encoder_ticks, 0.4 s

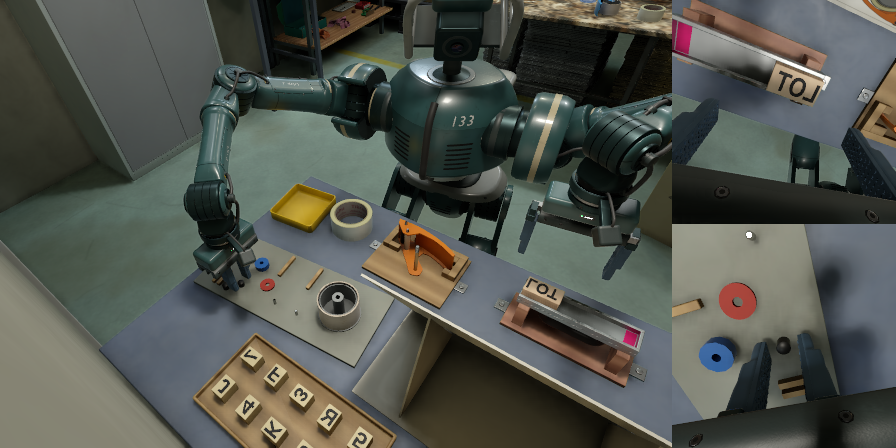R joints 117 32 -124 75 -63 80 -52, 553 -230 881, 0 0 -100, 100 -8 0, 25. L joints -12 126 32 113 129 -90 38, 353 301 1009, 0 0 -100, 0 -100 0, 110. Torso joints 244. Base. Camera 869 229 1513, -59 -40 -70, -49 87 -7
3382,2414,643,2901,1334,2958,1461,25,1915,3486,2417,3338,3519,1024,2478,110,244,0,0,2048

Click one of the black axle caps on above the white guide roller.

3375,2414,642,2904,1330,2950,1463,25,1915,3486,2417,3338,3518,1024,2478,110,244,0,0,2048
